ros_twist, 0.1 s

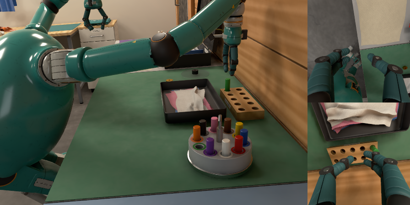R 571 -498 131, 0 1 -100, 61 79 1, 22, tips 0 -20 145, 12 19 147, -12 19 146. L 426 245 232, 1 0 -100, 71 -71 0, 42, tips 0 30 146, 12 -29 147, -12 -29 146. Base. Camera -164 -1115 433, 51 76 -40, 81 -58 -7

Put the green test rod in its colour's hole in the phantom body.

right_twist: {linear: {x: 0.091, y: 0.102, z: -0.039}, angular: {x: 0.00, y: 0.01, z: 0.24}}
right_gripper: {position: 0.023}
right_thumb: {thumb_x: 0.000, thumb_y: 0.000, thumb_z: 0.000}
right_index: {index_x: 0.000, index_y: 0.000, index_z: 0.000}
right_middle: {middle_x: 0.000, middle_y: 0.000, middle_z: 0.000}
left_twist: {linear: {x: 0.000, y: 0.000, z: 0.000}, angular: {x: 0.00, y: 0.00, z: 0.00}}
left_gripper: {position: 0.042}
left_thumb: {thumb_x: 0.000, thumb_y: 0.000, thumb_z: 0.000}
left_index: {index_x: 0.000, index_y: 0.000, index_z: 0.000}
left_middle: {middle_x: 0.000, middle_y: 0.000, middle_z: 0.000}
cmd_vel: {linear: {x: 0.000, y: 0.000}, angular: {z: 0.00}}
